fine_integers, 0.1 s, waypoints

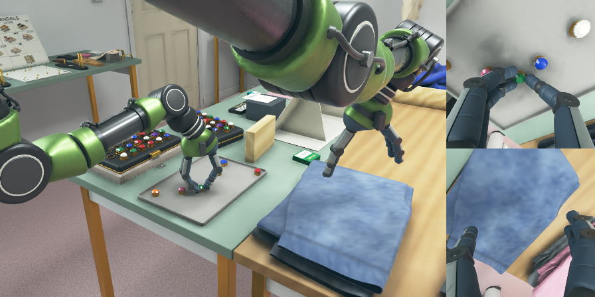R 722 -22 160, 19 6 -98, 91 -39 15, 126, tips 0 -75 146, 12 74 147, -12 74 147. L 528 293 24, 0 0 -100, 94 -35 0, 10, tips 0 15 146, 12 -13 147, -12 -12 147. Camera 108 -409 503, 52 74 -42, 82 -57 -1
72215,-2173,16036,25582,17036,2889,12610,0,-7484,14560,1151,7362,14674,-1151,7362,14674,52774,29329,2355,25760,17969,36,1046,0,1513,14581,1152,-1281,14699,-1152,-1203,14733

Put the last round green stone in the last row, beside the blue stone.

72264,-2110,16032,25582,17037,2886,12610,0,-7483,14560,1151,7360,14675,-1152,7360,14675,52819,29332,3797,25756,17968,41,0,0,594,14285,1151,-642,14467,-1152,-987,14531
